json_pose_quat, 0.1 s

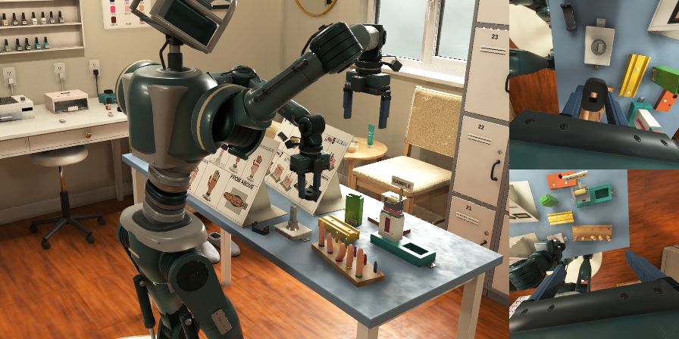R 405 -310 428, 0 0 -100, 0 -100 0, 110. L 387 -132 164, 0 -1 -100, 99 -17 0, 39. Base. Camera -683 -1262 806, 57 75 -35, 80 -61 1
{"right": {"position": [0.405, -0.310, 0.428], "rotation": [0.001, 1.000, 0.000, -0.001], "gripper": 0.110}, "left": {"position": [0.387, -0.132, 0.164], "rotation": [0.001, 0.764, 0.645, -0.003], "gripper": 0.039}, "base": [0.000, 0.000, 0.000]}

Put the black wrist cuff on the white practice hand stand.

{"right": {"position": [0.405, -0.311, 0.427], "rotation": [0.000, 1.000, 0.000, 0.000]}, "left": {"position": [0.387, -0.133, 0.164], "rotation": [0.000, 0.764, 0.645, -0.002], "gripper": 0.029}, "base": [-0.003, 0.013, 0.081]}
